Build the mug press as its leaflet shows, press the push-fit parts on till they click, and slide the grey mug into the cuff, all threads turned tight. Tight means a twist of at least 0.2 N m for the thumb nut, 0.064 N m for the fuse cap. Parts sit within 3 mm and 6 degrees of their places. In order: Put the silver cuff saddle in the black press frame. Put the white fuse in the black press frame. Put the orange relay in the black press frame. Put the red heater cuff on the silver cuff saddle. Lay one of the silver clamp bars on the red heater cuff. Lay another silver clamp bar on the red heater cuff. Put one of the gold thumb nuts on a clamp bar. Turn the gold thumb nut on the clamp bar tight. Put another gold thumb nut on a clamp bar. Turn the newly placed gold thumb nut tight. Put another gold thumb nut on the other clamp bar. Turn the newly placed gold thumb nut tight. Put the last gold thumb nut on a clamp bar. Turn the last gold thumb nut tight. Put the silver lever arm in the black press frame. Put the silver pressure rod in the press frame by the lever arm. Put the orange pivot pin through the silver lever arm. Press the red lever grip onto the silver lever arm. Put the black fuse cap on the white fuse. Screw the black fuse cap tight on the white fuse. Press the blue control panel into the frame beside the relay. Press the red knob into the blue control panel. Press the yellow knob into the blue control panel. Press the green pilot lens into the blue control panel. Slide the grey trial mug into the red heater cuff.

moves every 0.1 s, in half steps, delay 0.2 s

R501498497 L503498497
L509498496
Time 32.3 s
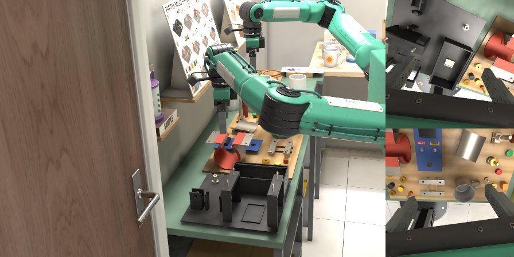C523 R548640703501600500510500599110e630598745 L514651606500600500509500600110e546608519

L520498496
L537498496
L553498493
L553498493
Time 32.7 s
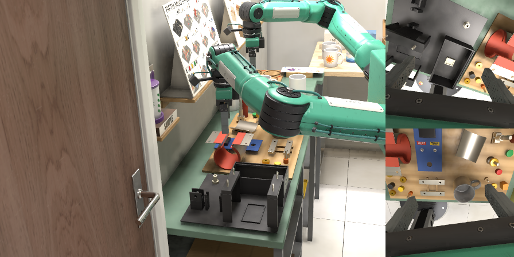C523 R548640703501600500510500599110e629598745 L516651606500600500509500600110e546608518

L543496493
L526498496
hold
hold
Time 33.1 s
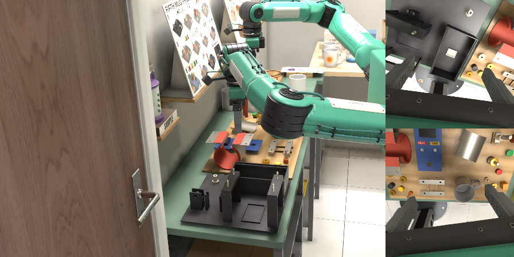C523 R548640703501600500510500599110e629598745 L526651605499600500509500600110e547608515

hold
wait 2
L503496497
L505496496
hold
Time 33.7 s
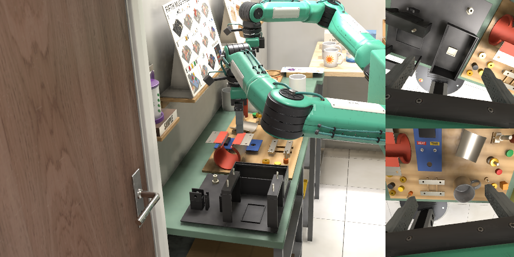C523 R548640703501600500510500599110e629598745 L526651605500600500509500600110e547608514

hold
L501498497
B500497498
B499489494
R504498500 B498478489
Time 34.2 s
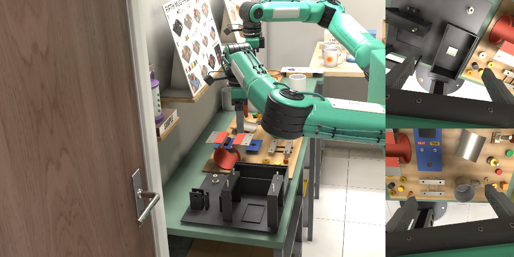C523 R548640703501600500510500599110e629598745 L527651605500600500509500600110e547608514

B496466484
B495456478
B494447473
B493441470
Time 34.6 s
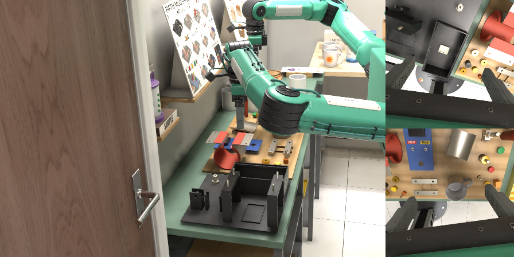C523 R553640713501600500513500599110e636598754 L528651616500600501512499599110e547608526

B492436468
B492432466
B492430465
B492431465
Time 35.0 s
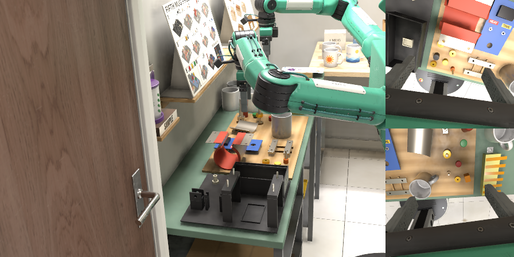C523 R569640747501600500521500598110e655598780 L537651651500600500520500598110e547608559

B492434466
B493439468
B494446472
B495453476
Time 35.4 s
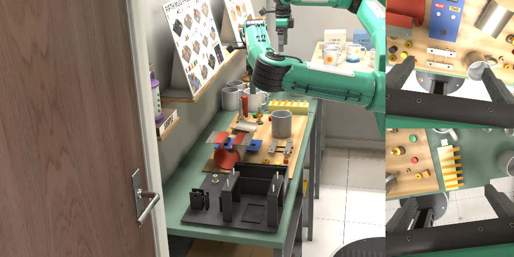C523 R592640784501600499531500595110e681598808 L550651692500600500530500595110e551608599

B496462481
B497473486
B498485492
hold
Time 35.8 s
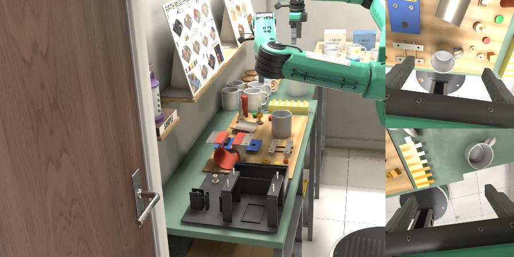C523 R610640808501600499538500593110e700598826 L562651720500600500537500593110e556608627

hold
hold
hold
hold
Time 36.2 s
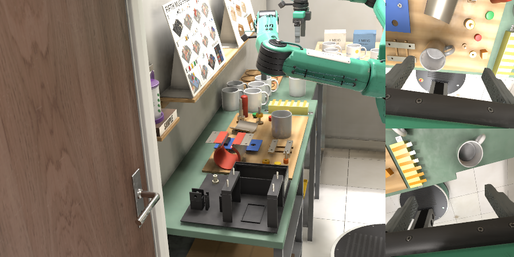C523 R614640812501600500539500592110e704598829 L565651724500600500538500592110e558608632

hold
hold
hold
E507499
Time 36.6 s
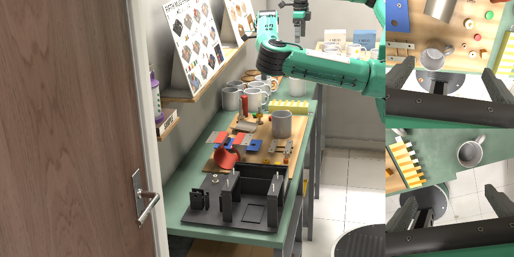C523 R614640813501600499539500592110e705598829 L565651725500600500538500592110e558608633

E529497
E562493
E592489
E607487
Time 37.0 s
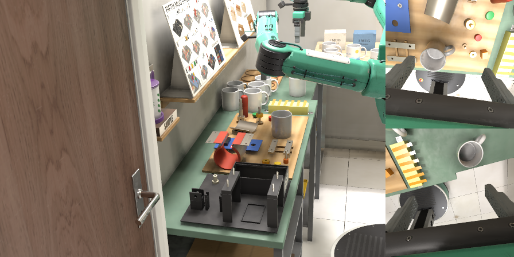C523 R614640813501600500539500592110e704598829 L565651725500600500538500592110e558608632

E600488
R501498497 E573491
hold
hold
